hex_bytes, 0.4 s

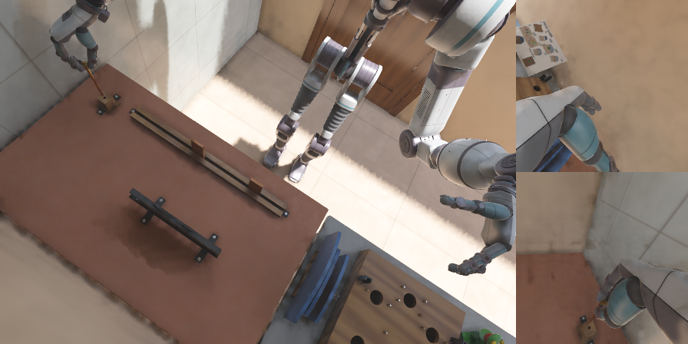R -410 747 600, 4 98 -20, -97 0 -22, 9, tips 21 44 152, 29 71 154, 5 75 154. L 511 543 91, -99 7 -11, -12 -16 98, 119, tips 21 13 152, 30 -130 154, 6 -130 154. Base. Camera 977, 14 92 35, 99 -15 0

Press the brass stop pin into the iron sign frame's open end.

B0D79D83B8517E463CFFF800800800800800800800800800800800800800800800000800800800800800800800800800800800800
